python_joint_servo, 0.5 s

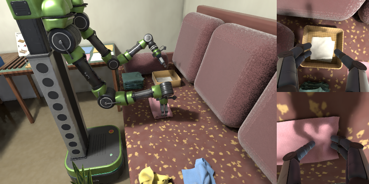R joints 6 16 86 41 -101 95, 566 -202 719, 0 0 -100, -5 -100 0, 40, tips 0 -29 145, 12 28 146, -12 28 146. L joints 7 22 100 43 -95 87, 679 208 883, 50 0 -87, 1 -100 0, 60, tips 0 39 145, 12 -38 146, -12 -38 146. Torso joints 519. Base. Camera 322 -1043 1454, 9 83 -55, 99 -14 -5
right.servo_j([0.108, 0.280, 1.498, 0.713, -1.762, 1.661])
right.gripper.move(0.040)
right.move_thumb(0.000, -0.029, 0.145)
right.move_index(0.012, 0.028, 0.146)
right.move_middle(-0.012, 0.028, 0.146)
left.servo_j([0.117, 0.391, 1.740, 0.752, -1.660, 1.527])
left.gripper.move(0.060)
left.move_thumb(0.000, 0.039, 0.145)
left.move_index(0.012, -0.038, 0.146)
left.move_middle(-0.012, -0.038, 0.146)
torso.move(0.519)
base.move(0.000, 0.000, 0.000)

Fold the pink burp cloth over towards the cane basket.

right.servo_j([0.109, 0.281, 1.491, 0.712, -1.759, 1.656])
right.gripper.move(0.031)
right.move_thumb(0.000, -0.024, 0.145)
right.move_index(0.012, 0.023, 0.146)
right.move_middle(-0.012, 0.023, 0.146)
left.servo_j([0.117, 0.391, 1.739, 0.752, -1.659, 1.526])
left.move_middle(-0.012, -0.038, 0.147)
